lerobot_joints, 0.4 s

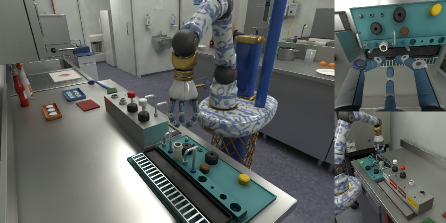R joints -11 22 5 91 -2 66 -30, 518 114 1096, 0 -1 -100, 70 71 -1, 24, tips 0 -20 147, 17 10 147, -17 10 146. Torso joints 586. Base. Camera 993 511 1429, -64 -63 -43, -70 72 -1
{"j1.pos": -10.7, "j2.pos": 22.5, "j3.pos": 4.5, "j4.pos": 91.3, "j5.pos": -2.2, "j6.pos": 66.5, "j7.pos": -29.6, "grip.pos": 17, "thumb_x.pos": 0.0, "thumb_y.pos": -20.1, "thumb_z.pos": 146.7, "index_x.pos": 17.4, "index_y.pos": 10.3, "index_z.pos": 146.5, "middle_x.pos": -17.0, "middle_y.pos": 9.6, "middle_z.pos": 146.4, "t1.pos": 586.0, "forward.pos": 0.0, "left.pos": 0.0, "turn_left.pos": 0.0}

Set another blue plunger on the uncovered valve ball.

{"j1.pos": -15.5, "j2.pos": 28.9, "j3.pos": 6.5, "j4.pos": 88.6, "j5.pos": -3.4, "j6.pos": 62.4, "j7.pos": -25.8, "grip.pos": 17, "thumb_x.pos": 0.0, "thumb_y.pos": -20.2, "thumb_z.pos": 146.7, "index_x.pos": 16.7, "index_y.pos": 9.8, "index_z.pos": 146.5, "middle_x.pos": -17.2, "middle_y.pos": 9.6, "middle_z.pos": 146.3, "t1.pos": 586.0, "forward.pos": 0.0, "left.pos": -0.1, "turn_left.pos": 0.0}
